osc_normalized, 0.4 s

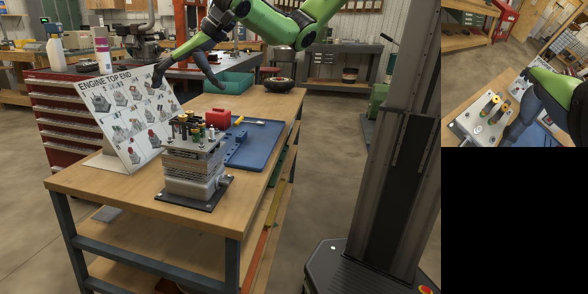R 566 -451 1085, 2 2 -100, 51 -86 0, 96, tips 15 -36 107, 21 130 107, 4 129 109, -13 129 105. Base. Camera 1035 28 1240, -71 -57 -42, -63 78 -1

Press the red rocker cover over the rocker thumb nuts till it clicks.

[-0.023, 0.043, -0.009, -0.069, 0.072, 0.170, -1.00, -0.004, 0.088, 0.068, 0.002, -0.115, 0.089, 0.002, -0.117, 0.089, -0.001, -0.117, 0.090, 0.000, 0.000, 0.000]
